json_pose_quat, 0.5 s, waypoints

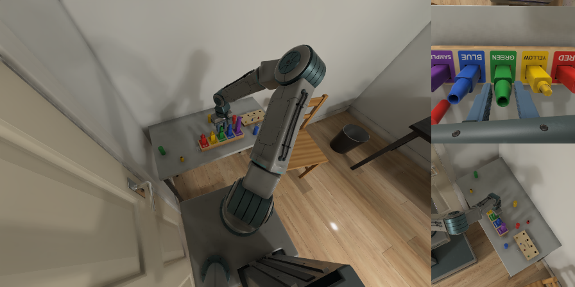R 518 -88 109, 1 0 -100, -16 99 0, 31. Base. Head -19 55. Camera -8 127 775, 54 -18 -82, -32 -95 0
{"arm": {"position": [0.518, -0.088, 0.109], "rotation": [0.003, -0.083, 0.997, -0.001], "gripper": 0.031}, "base": [0.000, 0.000, 0.000], "head": [-0.330, 0.966]}

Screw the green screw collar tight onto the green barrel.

{"arm": {"position": [0.517, -0.088, 0.108], "rotation": [0.002, -0.080, 0.997, 0.000], "gripper": 0.017}}
